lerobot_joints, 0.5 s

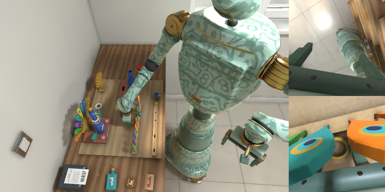R joints 12 22 -20 78 54 -98 -87, 383 -293 25, 0 0 -100, 75 66 0, 55. L joints 112 73 -110 138 126 -103 96, 291 288 387, 0 0 -100, 0 -100 0, 110. Torso joints 562. Base. Camera 709 253 1126, -39 -45 -80, -71 70 -5
{"right_j1.pos": 11.5, "right_j2.pos": 21.9, "right_j3.pos": -20.2, "right_j4.pos": 78.0, "right_j5.pos": 54.5, "right_j6.pos": -98.4, "right_j7.pos": -87.5, "right_grip.pos": 50, "left_j1.pos": 111.7, "left_j2.pos": 73.2, "left_j3.pos": -110.2, "left_j4.pos": 138.1, "left_j5.pos": 126.0, "left_j6.pos": -103.1, "left_j7.pos": 95.9, "left_grip.pos": 100, "t1.pos": 561.9, "forward.pos": 0.0, "left.pos": 0.0, "turn_left.pos": 0.0}

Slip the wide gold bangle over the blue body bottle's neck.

{"right_j1.pos": 9.2, "right_j2.pos": 22.4, "right_j3.pos": -15.8, "right_j4.pos": 88.0, "right_j5.pos": 59.2, "right_j6.pos": -109.9, "right_j7.pos": -78.6, "right_grip.pos": 47, "left_j1.pos": 111.7, "left_j2.pos": 73.3, "left_j3.pos": -110.2, "left_j4.pos": 138.1, "left_j5.pos": 126.1, "left_j6.pos": -103.2, "left_j7.pos": 95.9, "left_grip.pos": 100, "t1.pos": 561.9, "forward.pos": 0.0, "left.pos": 0.0, "turn_left.pos": 0.0}
